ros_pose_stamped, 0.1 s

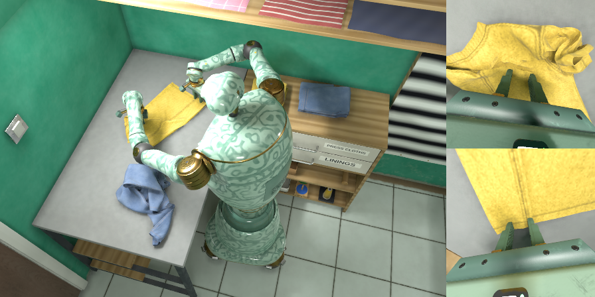R 512 -216 18, 0 0 -100, 100 -1 0, 30. L 610 96 20, 0 -1 -100, 70 -72 1, 34. Base. Camera -426 648 1501, 36 -40 -84, -77 -64 -2
right_pose: {position: {x: 0.5115, y: -0.2164, z: 0.0179}, orientation: {x: 0.711, y: 0.703, z: 0.001, w: 0.001}}
right_gripper: {position: 0.0299}
left_pose: {position: {x: 0.6105, y: 0.0955, z: 0.0197}, orientation: {x: 0.927, y: 0.376, z: -0.001, w: 0.004}}
left_gripper: {position: 0.0341}
base: {forward: 0.0000, left: 0.0000, turn_left: 0.000}

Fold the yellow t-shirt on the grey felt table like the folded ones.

right_pose: {position: {x: 0.5120, y: -0.2165, z: 0.0163}, orientation: {x: 0.711, y: 0.703, z: 0.001, w: 0.000}}
right_gripper: {position: 0.0259}
left_pose: {position: {x: 0.6110, y: 0.0954, z: 0.0181}, orientation: {x: 0.927, y: 0.376, z: -0.002, w: 0.003}}
left_gripper: {position: 0.0291}
base: {forward: 0.0002, left: 0.0000, turn_left: 0.000}
